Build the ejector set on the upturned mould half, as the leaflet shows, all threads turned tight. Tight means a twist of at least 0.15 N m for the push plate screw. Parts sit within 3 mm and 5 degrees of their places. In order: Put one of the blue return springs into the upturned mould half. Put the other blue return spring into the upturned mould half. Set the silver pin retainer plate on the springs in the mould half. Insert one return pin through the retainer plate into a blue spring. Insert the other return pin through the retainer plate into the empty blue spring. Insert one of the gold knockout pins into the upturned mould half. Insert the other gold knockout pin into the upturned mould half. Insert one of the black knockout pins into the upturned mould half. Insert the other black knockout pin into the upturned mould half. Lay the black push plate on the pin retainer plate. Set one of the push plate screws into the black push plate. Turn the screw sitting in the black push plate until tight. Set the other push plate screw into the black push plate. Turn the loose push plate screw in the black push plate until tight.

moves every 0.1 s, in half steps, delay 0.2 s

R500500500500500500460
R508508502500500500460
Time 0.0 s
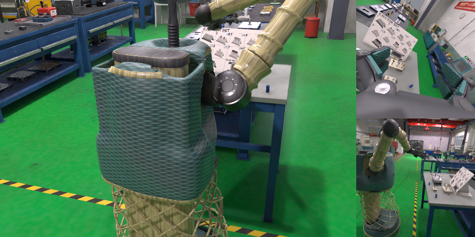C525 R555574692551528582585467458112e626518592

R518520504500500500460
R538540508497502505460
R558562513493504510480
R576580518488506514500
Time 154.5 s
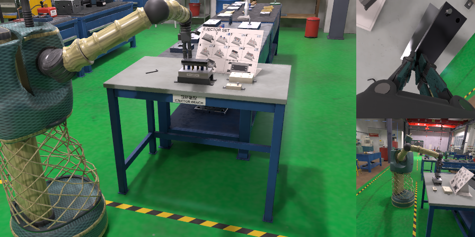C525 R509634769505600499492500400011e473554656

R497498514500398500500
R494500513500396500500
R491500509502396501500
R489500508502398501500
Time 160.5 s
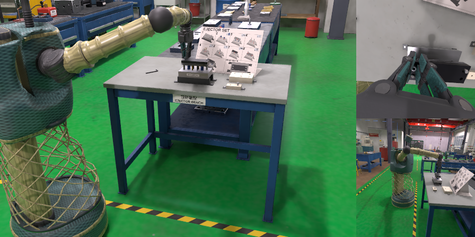C525 R507635772503600505582501442012e477563653

R504496496499568497500
R503496499
R502496501500506500500
hold
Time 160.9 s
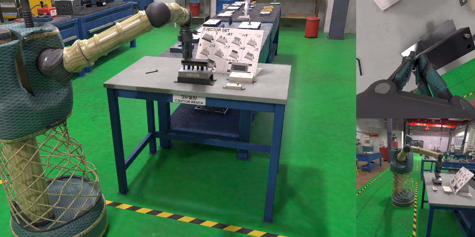C525 R509635770506600502536500407012e475558655

R501496503501496498510
R499496506501464498506
R495496511500424500500
R491500509500402500500
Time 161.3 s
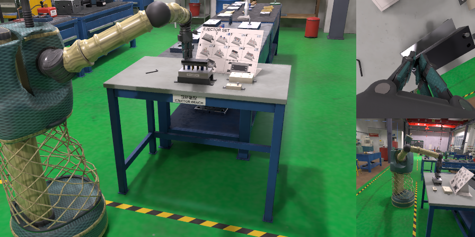C525 R509634770506600502539500408017e475557655

R489500508500396500500
R488500505500398500500
R487500505500398500500
R487500505502398501500
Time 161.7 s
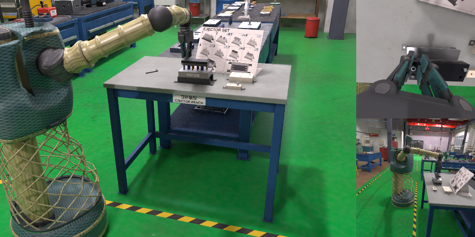C525 R507634772503600505590499457018e477562654

R487500500501396503500e513532495
R488500496499398502500e511530496
R490500497500424500500
R494500499500466500500
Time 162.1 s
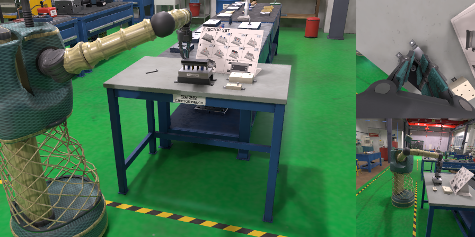C525 R504634773498600506595500532018e479568652

R497498501500492500500
hold
R500500500500502500482
R502500501500528500500
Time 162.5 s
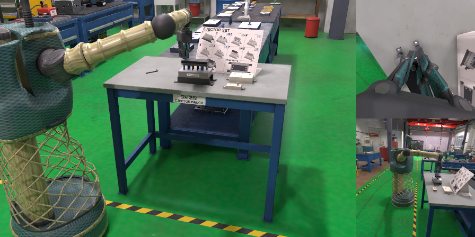C525 R504634772496600505584500555018e480570652

R507498504500568500500
R512498504498594499500
R513498502499604497500
R513498500499606497500
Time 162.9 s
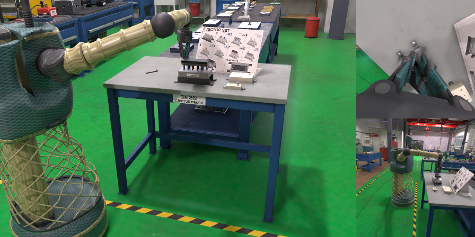C525 R504634773498600506597501525012e480569652

R513498497501604498500
R512498495498602499500
R510498494498602499500e490476506
R508496493499602497500
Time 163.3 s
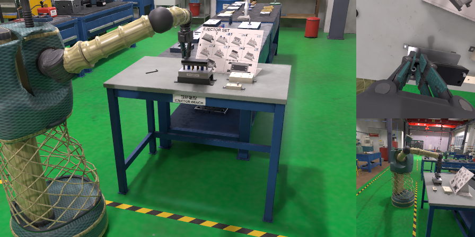C525 R508635772503600505580501441012e477562654

R506496492499582497500
R502496496498542499500
R500496500498512499500
hold
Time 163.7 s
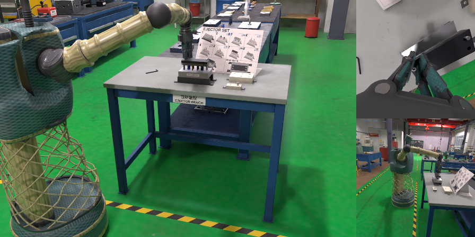C525 R509635770506600502537500407012e475558654

hold
R496496507500456500510
R495496511500412500506
R490496511502396501500
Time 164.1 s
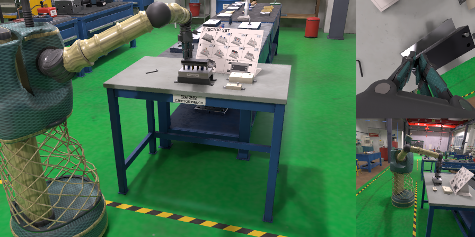C525 R509635770506600502538500408012e475558655

R489500508502398501500
R488502505500398500500
R487500505500396500500
R486500502500396500500
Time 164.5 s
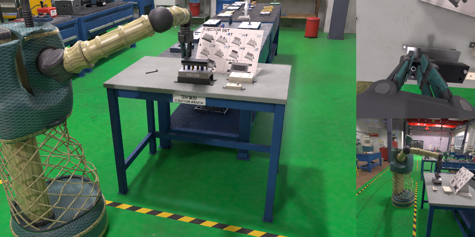C525 R507634772502600506591500460018e477563653

R487498500500398500500
R487500498500400500500
R490500497500432500500
hold
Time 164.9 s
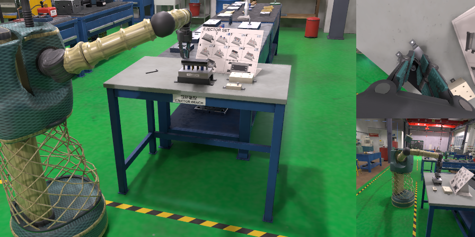C525 R504634773498600505594500535018e479568652

R497498501500496500500
hold
R499500502499502502482
R504500502500534500500
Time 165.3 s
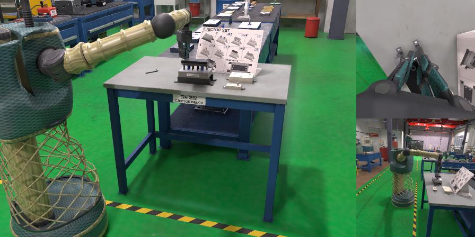C525 R504634772497600505584500554018e480570652

R508500502500576500500
R513500504500598500500e495484502
R513500502500604500500e494482504
R513500500501604498500e492478503
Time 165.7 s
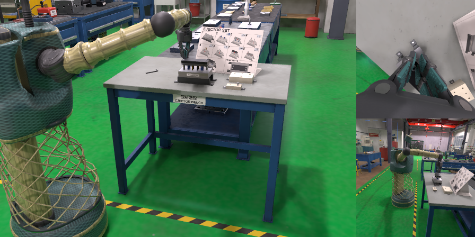C525 R505634773498600506598501520011e479568652

R513500497499602497500
R512500495498602499500
R510500494500602500500
R507500490499602497500
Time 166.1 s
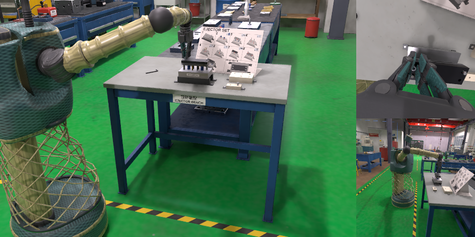C525 R507634772503600505584500446011e478563653

R505500494499576497500
R501500498498534499500
R500500500500508500500
hold
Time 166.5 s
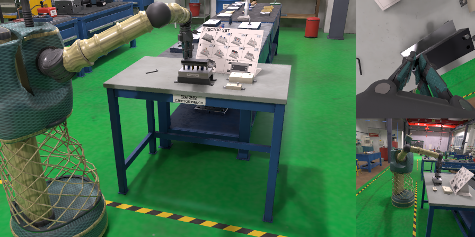C525 R509634770506600502536500407011e475558655

R499500502501498498510
R497500505501472498507
R496500509500430500500
R493500510500404500500
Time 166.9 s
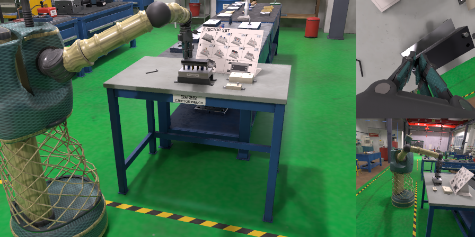C525 R509634770506600502537500407018e475557655

R491498509500398500500
R487500507500398500500
R486500506500398500500
R486500502502398501500
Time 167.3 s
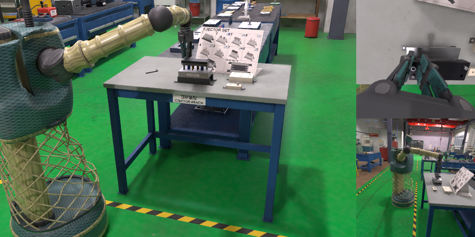C525 R507634772503600505588500453018e477562654

R487500500501396503500
R487498498500396500500
R490500497500418500500
R494498499500458500500
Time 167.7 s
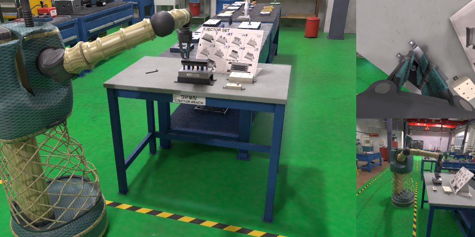C525 R504634772498600506593500538018e480569652

hold
hold
hold
R504500502500544500482e499498502
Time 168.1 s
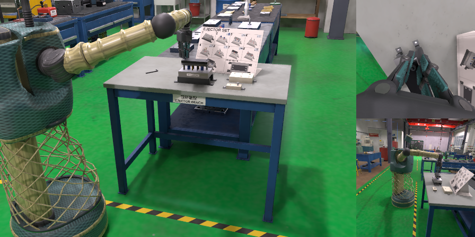C525 R504634772497600505584500554018e480570652

R508500502500586500500
R510500503500602500500
R513498502498602499500
R513498500498602499500
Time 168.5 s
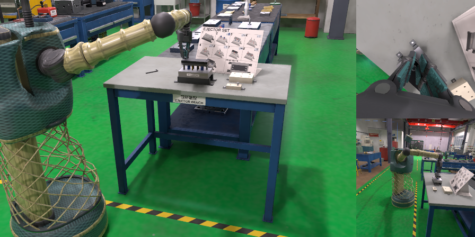C525 R505634772499600506599500516013e479569652

R513498497501604498500
R512498495501604498500
R508498493498602499500
R506498492498600499500e489476508
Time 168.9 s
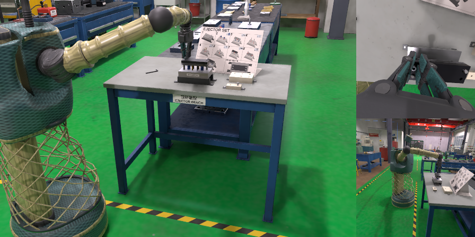C525 R507634772503600505582501442012e477563653

R504498496499568497500
R501496498499526497500
hold
R501498503500500500500
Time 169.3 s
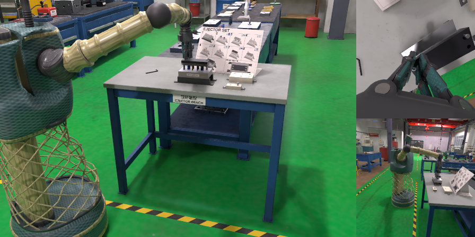C525 R509635770506600502536500407012e475558654

R501498503500496500510
R497498505500464500506
R495498511500424500500
R491500509500404500500
